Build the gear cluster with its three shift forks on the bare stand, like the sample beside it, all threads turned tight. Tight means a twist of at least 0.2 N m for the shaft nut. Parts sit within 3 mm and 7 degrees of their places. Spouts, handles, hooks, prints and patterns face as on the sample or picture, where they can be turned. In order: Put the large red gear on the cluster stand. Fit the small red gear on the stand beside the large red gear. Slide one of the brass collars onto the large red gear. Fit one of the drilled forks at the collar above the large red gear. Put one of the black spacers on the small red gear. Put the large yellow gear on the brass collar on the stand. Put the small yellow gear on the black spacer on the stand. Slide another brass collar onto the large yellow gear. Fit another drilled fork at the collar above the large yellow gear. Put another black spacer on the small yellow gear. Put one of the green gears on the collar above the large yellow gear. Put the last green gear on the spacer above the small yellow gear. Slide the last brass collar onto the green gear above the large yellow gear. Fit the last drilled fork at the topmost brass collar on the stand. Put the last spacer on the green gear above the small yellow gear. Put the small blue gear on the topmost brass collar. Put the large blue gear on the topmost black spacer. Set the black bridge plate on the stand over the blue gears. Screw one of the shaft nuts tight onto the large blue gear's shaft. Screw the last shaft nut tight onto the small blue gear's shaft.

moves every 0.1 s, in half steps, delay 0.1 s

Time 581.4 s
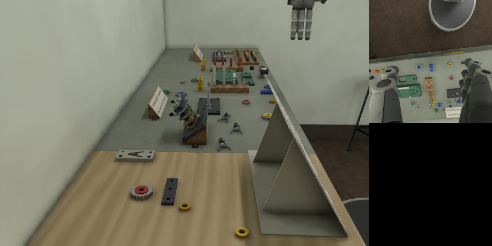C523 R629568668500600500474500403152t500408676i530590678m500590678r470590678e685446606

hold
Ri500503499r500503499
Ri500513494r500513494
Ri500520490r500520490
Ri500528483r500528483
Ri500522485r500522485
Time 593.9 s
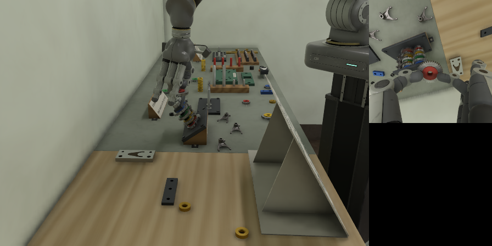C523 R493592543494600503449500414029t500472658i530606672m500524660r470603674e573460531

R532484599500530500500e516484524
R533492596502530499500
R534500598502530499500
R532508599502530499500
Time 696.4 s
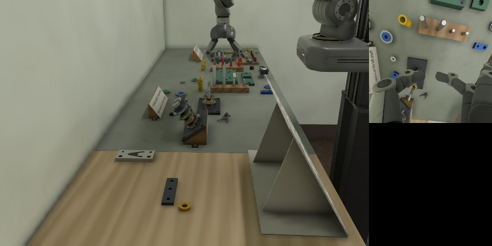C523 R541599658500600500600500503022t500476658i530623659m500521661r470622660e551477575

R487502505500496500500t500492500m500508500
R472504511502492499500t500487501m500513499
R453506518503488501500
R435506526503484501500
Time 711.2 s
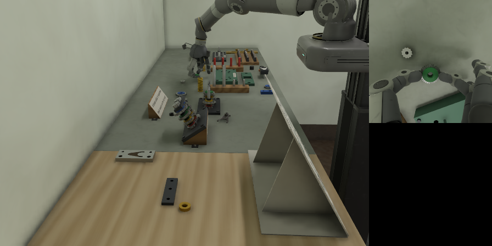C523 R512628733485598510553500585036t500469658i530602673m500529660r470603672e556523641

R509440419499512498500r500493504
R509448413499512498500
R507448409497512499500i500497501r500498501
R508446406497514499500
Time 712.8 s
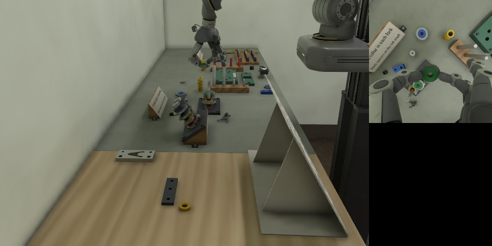C523 R519599650490598515583500555036t500469658i530595676m500529660r470597676e556471566

R509508396499516498500e521502412
R509508398499514498500e524504413
R509510402500514500500e528504418
R507514418498512501500e521508434
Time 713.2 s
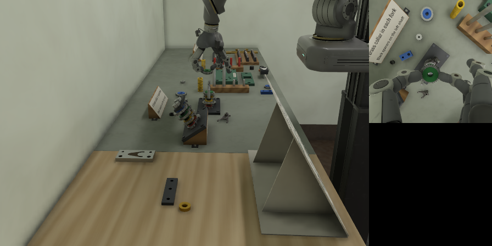C523 R521601627492598516589500545036t500469658i530595676m500529660r470597676e562471547

R506518438499508498500e513512452
R504520460499506498500e506510472
R502520482e496510491
R502512495e496506500
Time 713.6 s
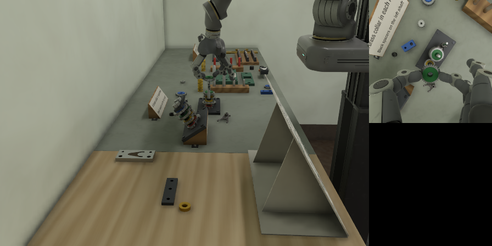C523 R522606617493598517592499540036t500469658i530595676m500529660r470597676e563474540

hold
hold
hold
hold
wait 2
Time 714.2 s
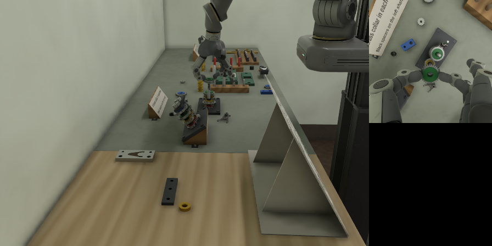C523 R522606617493598516591500540036t500469658i530595676m500529660r470597676e563474540

R498510501
R497522503
R497534503
R499538503
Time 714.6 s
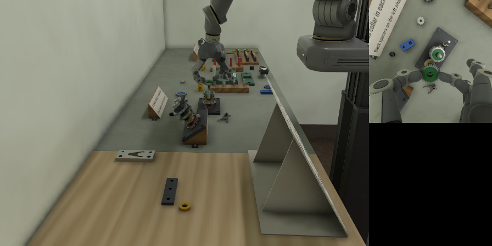C523 R522611618493598516591499540036t500469658i530595676m500529660r470597676e560477541

R500540500
R500540500
R500542500
R500540500
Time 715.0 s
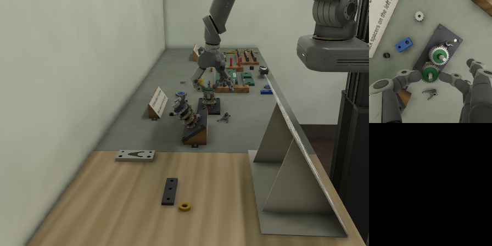C523 R522620618493598516591499540036t500469658i530595676m500529660r470597676e555482543

R500528500
R501516497
R502506499
hold
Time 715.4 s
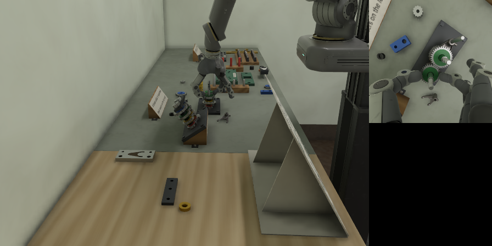C523 R522624618493598516591500541036t500469658i530595676m500529660r470597676e553484544

hold
R500502500t500504498m500493498
R499498498t500501500m500499500
R500484494t500498500m500501500
R498468484498498501500t500497500m500503500
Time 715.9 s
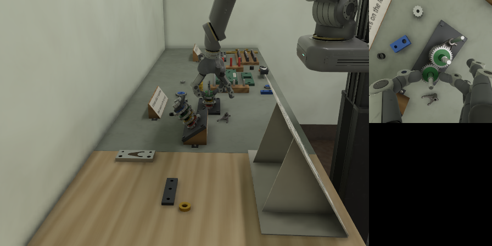C523 R521623617493598516591500540036t500469658i530595676m500529660r470597676e554483544

R495456459498494501500t500494500i500507497m500506500r500506497
R492450435499492498500i500518490r500516491
R486450415499488498500i500520489r500516490
R485452407497486499500i500518488r500513491
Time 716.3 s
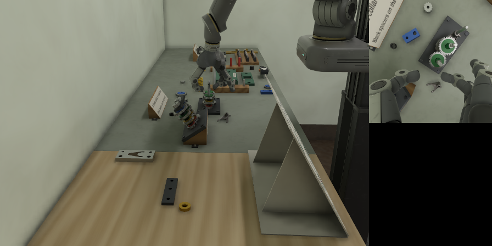C523 R519613604492599515589500546047t500464658i530609669m500534660r470610669e565476535

R486454404497488499500i500513490r500510493
R486456404497488497500i500509492r500511491
R485462403497486497500i500506495r500509493
R483468401497486497500i500504497r500506495
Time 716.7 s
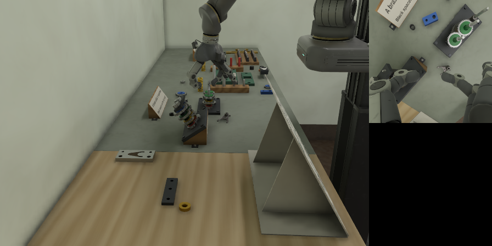C523 R516603583492599512584500555048t500463658i530623658m500535660r470622659e579471524

R481478398497486499500e546502458
R483488395497484499500e540508459
R484500394497484497500
R485510396497486497500
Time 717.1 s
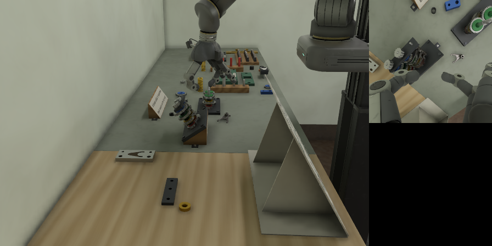C523 R513600559492599510577500564048t500463658i530625657m500535660r470625657e588473515

R483520397497486497500
R483524397496486500500
R484528399496486500500
R485530401497486497500
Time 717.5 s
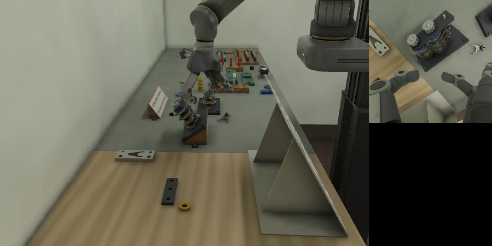C523 R509605537493600507569500572048t500463658i530625657m500535660r470625657e590479508

R485532401497486497500
R484532399497486499500
R484530399497486499500
R484530399497484499500
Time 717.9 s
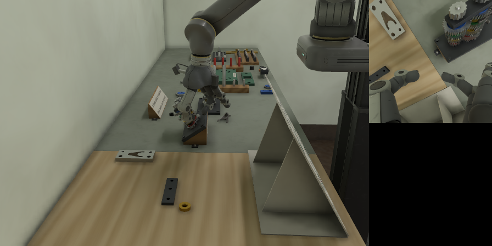C523 R505612514495600505561499579048t500463658i530625657m500535660r470625657e590488502

R484530399496486500500
R485530401496486500500
R485530401497486497500
R483530401497486497500e486558482
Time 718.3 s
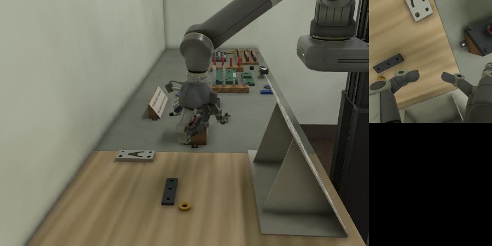C523 R502619492496600503552499585048t500463658i530625657m500535660r470625657e588498497

R482530400497486499500
R484530399497486499500
R486530398495486498500
R483530401495486498500
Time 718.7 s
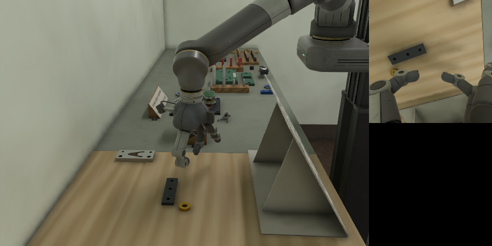C523 R499626469498600502543499590048t500463658i530625657m500535660r470625657e584512494

R483528408497486499500
R485528413497488499500
R485526424496490500500
R487524439496492500500
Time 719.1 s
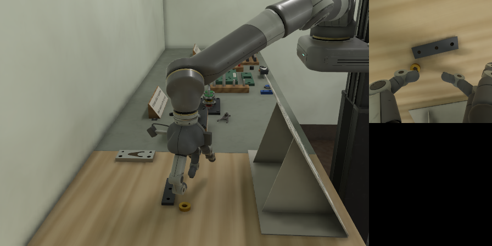C523 R496632450500600501534499594048t500463658i530625657m500535660r470625657e576529497

R491522454497494499500
R494520472498496501500
R495516487
hold
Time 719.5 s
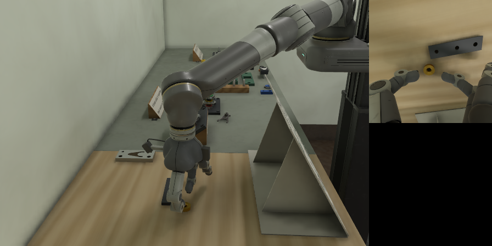C523 R494636442500600501531499595048t500463658i530625657m500535660r470625657e569541501

hold
hold
R498500501
hold
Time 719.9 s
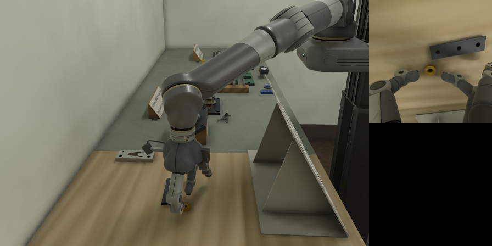C523 R494636442500600500531500595048t500463658i530625657m500535660r470625657e569541501

hold
hold
R501512502500498500500t500503500m500497500
R501522502t500505500m500495500
R501522502
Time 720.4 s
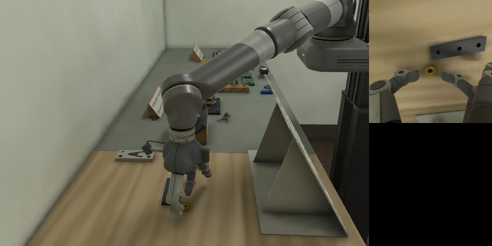C523 R494638443500600500531500595046t500464658i530625657m500533660r470625657e568543502

R502512499m500495500
Rt500506500m500495500
Rm500495500
Rt500505500m500495500
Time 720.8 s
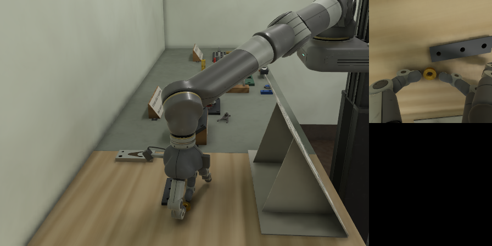C523 R494641443500600500530500595034t500469658i530625657m500527660r470625657e568544503

Rm500495500
Rt500503500m500495500
Rt500503500m500495500
Rt500504499m500495500
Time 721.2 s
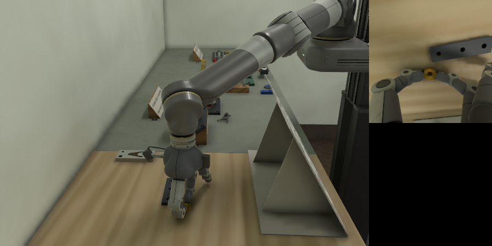C523 R494641442500600500530500595025t500473659i530625657m500522660r470625657e568544503

Rt500501499m500499500
Rt500502498i500499501m500496497r500499501
Ri500496503m500495497r500497503
R499498503t500503498i500495504m500494497r500495504
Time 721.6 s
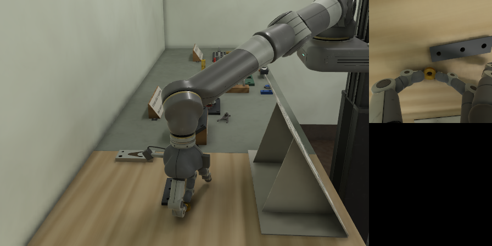C523 R494640442500600500530500595022t500474658i530624657m500520660r470624657e568544503

R499494503i500495504r500495504
R501480502t500504499i500492506m500494498r500495504
R502464506t500505498i500492506m500493497r500493506
R504450520500502500500i500492506m500492497r500492506
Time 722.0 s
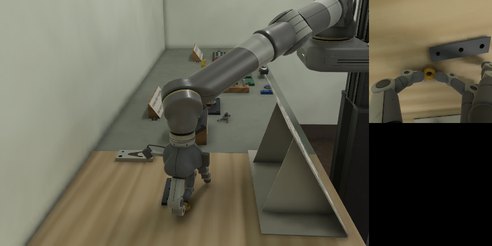C523 R494638443500600500530500595021t500474658i530616664m500519660r470618662e570539501

R506444538500504500500t500506497i500492505m500491496
R509448555500506500500t500507497i500492505m500490496r500497502
R511458571502508499500i500493504r500496503e539422485
R514466585502508499500t500508497i500492504m500489495r500494503e537426490
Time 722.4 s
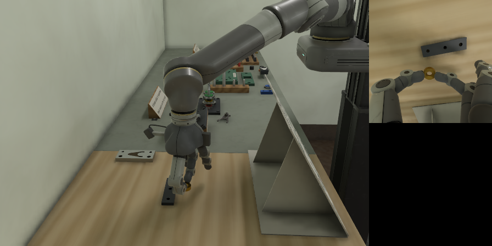C523 R496627452500600499534501594021t500474658i530607670m500519660r470611668e579520496

R516468595502508499500t500509496i500493504m500487494r500495503e532426498
R514466602502510499500i500493504r500496502e523426508
R515464604502510499500i500494503r500494503e520432512
R515464604502510499500
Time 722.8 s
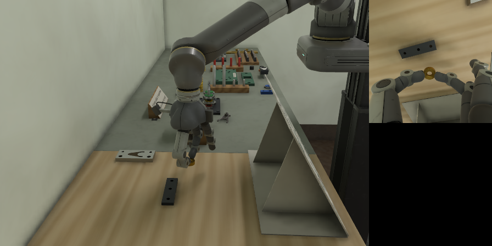C523 R499619473500600499540501591021t500475659i530599675m500519660r470605671e585503497

R514466602502510499500r500494503
R514466602502510499500r500494503
R514466602502510499500
R514464602501510497500
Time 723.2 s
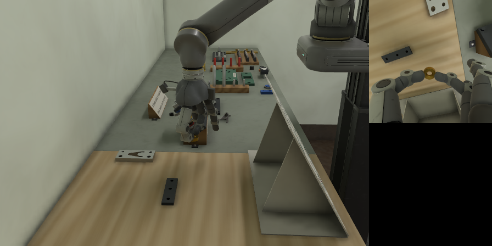C523 R503612496499600499547501588021t500475659i530595676m500519661r470598675e587489502

R514466602503510497500
R512468603504510499500
R513472604502510499500e499464526
R515476604500512500500
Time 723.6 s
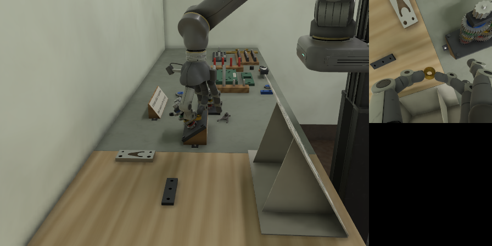C523 R506605518500600499554501584021t500475659i530595676m500519661r470596676e587479509

R515480604502512499500
R516484606502510499500
R516488607502510499500
R516492606501510497500
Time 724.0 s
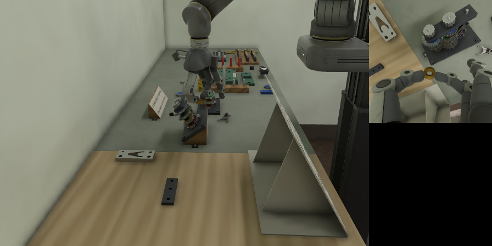C523 R509601541500600499560501580021t500475659i530595676m500519661r470596676e585472518

R516496606502510499500
R514500606500510500500
R516502606500512500500
R516502607502512499500
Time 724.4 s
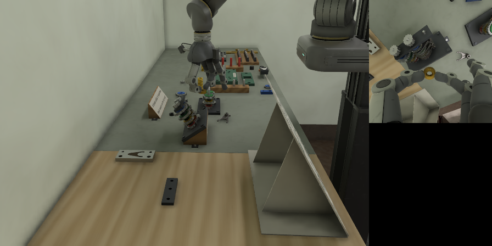C523 R513600565500600499567501575021t500475659i530595676m500519661r470596676e578469527

R517502605502510499500
R516502606500510500500
R516502606500510500500e464504544
R516502607502510499500e464508544
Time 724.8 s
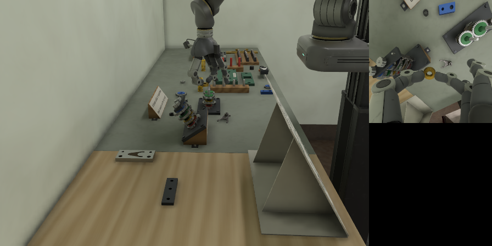C523 R517601588500600499573501569021t500475659i530595676m500519661r470596676e570468538

R516502606502510499500
R516500606500512500500
R516502606500512500500
R516504601502510499500
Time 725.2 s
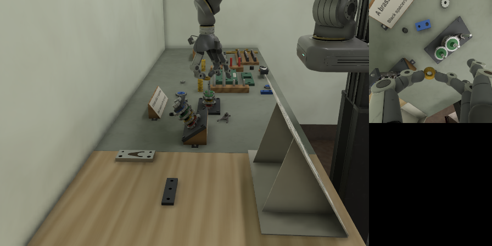C523 R520601612500600499578500562021t500475659i530595676m500519661r470596676e562470551

R513514583502508499500
R510522563501506502500
R506524536
R503520514502502499500
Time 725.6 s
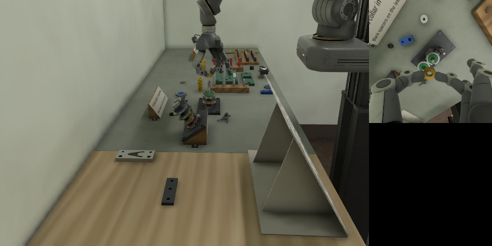C523 R523605629500600499581501558021t500475659i530595676m500519661r470596676e556473561

R501512502
hold
hold
hold
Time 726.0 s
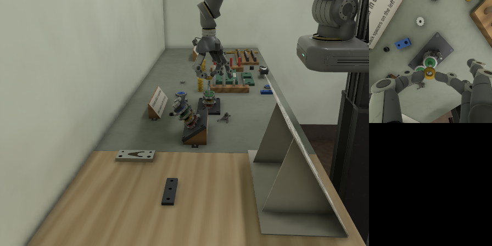C523 R523607630501600500582500558021t500475659i530595676m500519661r470596676e555474561

hold
hold
hold
R502512499
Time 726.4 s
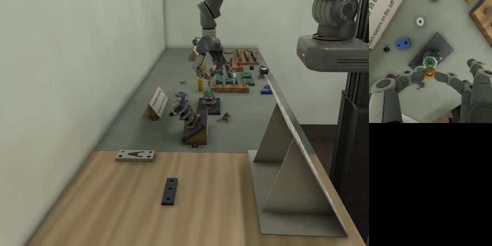C523 R523607630501600500582500558021t500475659i530595676m500519661r470596676e555474561

R502526499
R501538502
R500542500
R500542500
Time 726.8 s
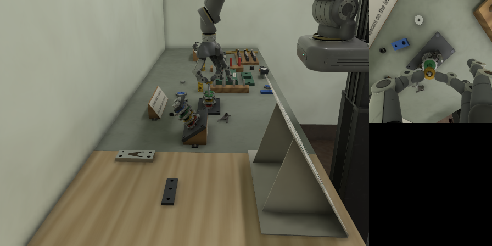C523 R523615630501600500582500558021t500475659i530595676m500519661r470596676e551479563

R500538500501500502500
R500530500
R500520500
R500508500
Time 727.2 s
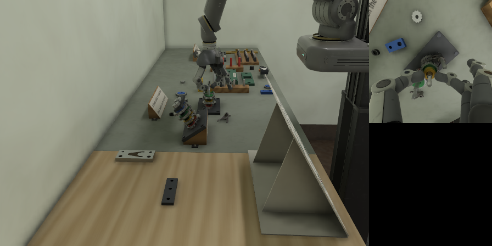C523 R523622630500600500582500558021t500475659i530595676m500519661r470596676e548482565

hold
hold
Rt500506497i500499500m500490495r500499500
R500496500t500502499m500496498
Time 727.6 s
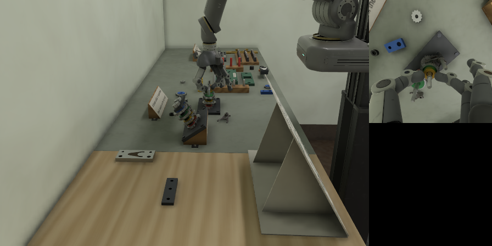C523 R523622630500600500582500558021t500475659i530595676m500519661r470595676e548482565

R499482498t500499500i500501500m500501500r500501500
R500466496500502500500t500498500i500501500m500502500r500501500
R506448487500510500500t500496500m500504500
R511442474501520502500t500495500i500511495m500508500r500510494e534468455
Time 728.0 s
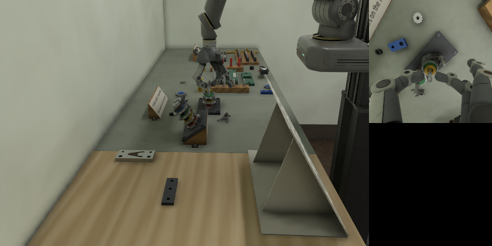C523 R524615628500600500584500555024t500473658i530596676m500521661r470596676e552478562

R517454466503528501500t500497500i500518490r500517490e533476442
R519472456504534500500i500518489r500519489
R519492456504536500500i500514491r500518488
R519510456504536500500i500512490r500512491
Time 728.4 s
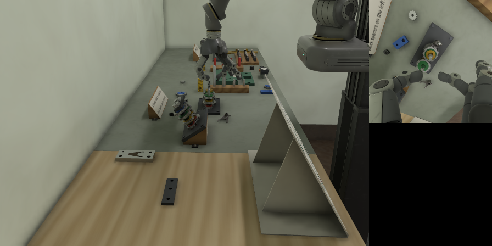C523 R528608620499600503594500533033t500470658i530615665m500527661r470617664e559474549

R519524456504536500500i500509492r500507494
R517530455504536500500i500507495r500504496
R519536454504536500500
R519542456504534499500m500499500r500503497
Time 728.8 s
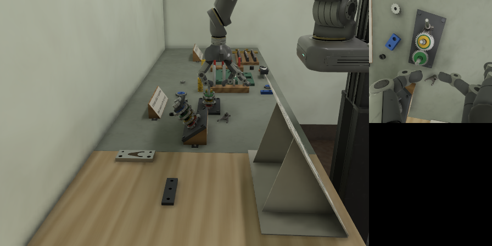C523 R532614610500600507600500505034t500470658i530624657m500528661r470621660e560480536

R519546456502534499500r500503497
R519548454503536501500
R519548456504534500500
R518548459504532499500r500503497
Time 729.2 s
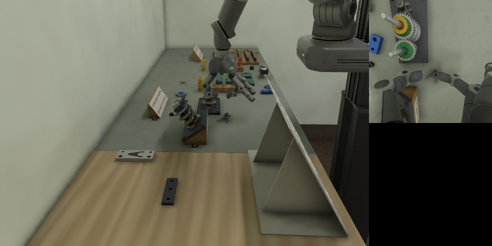C523 R536625600502600510598500478033t500470658i530624657m500527661r470620661e561490524

R515542466504528499500
R511534472502522499500r500503497
R507522480500514500500r500503497
R505512490500508500500r500503497
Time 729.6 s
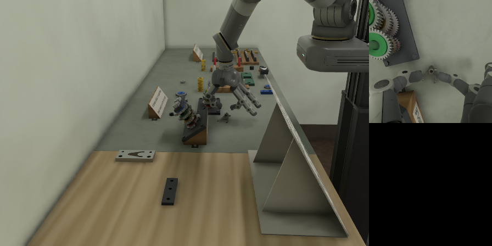C523 R538632594504599511592500461033t500470658i530624657m500527661r470618663e562498517

Rr500503497
R499502498
hold
R500500500
hold
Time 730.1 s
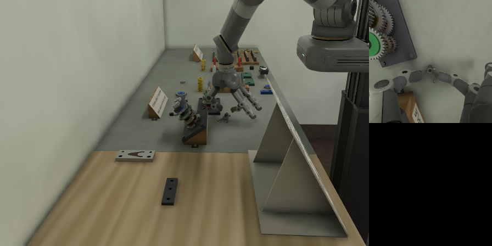C523 R539633593505599511592500460033t500470658i530624657m500527661r470616665e562498517

hold
R501508502500510500500t500505500m500494500r500509492
R503516503500516500500
R501518504500512500500t500505499
R501512502t500504499
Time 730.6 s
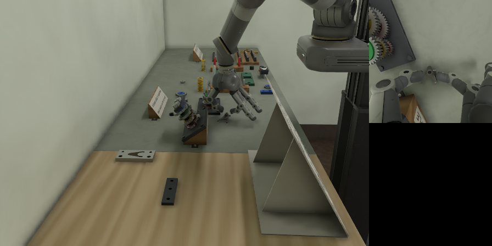C523 R539636593505599510588500453024t500474658i530624657m500521660r470620661e561501517

R500506500t500499499m500498499
Rt500501499i500497503m500494498r500503498
Rt500499500i500501500m500499499r500504496
Rt500503499i500497502m500496498r500502498
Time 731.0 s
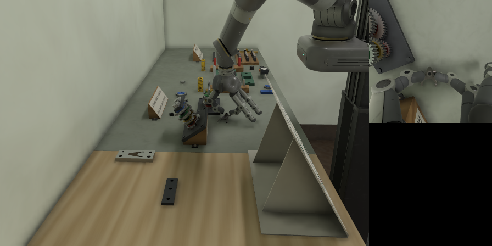C523 R539637593505599510588500453019t500475657i530624658m500518659r470622660e560502517

Rt500504501i500501499m500497501r500503497
Rt500505500
Rt500505500m500497501
Rt500505500m500495500
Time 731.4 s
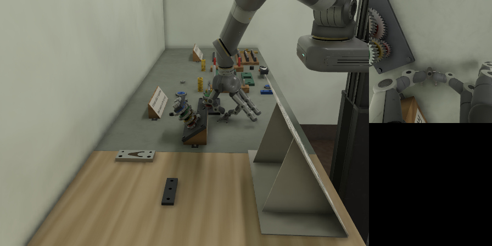C523 R539637593505599510588500453012t500480658i530621660m500515660r470624657e560502517

Rt500504500m500495500
Rt500504500m500495500
Rt500500499m500498499
Rt500502498i500500499m500494496r500496504
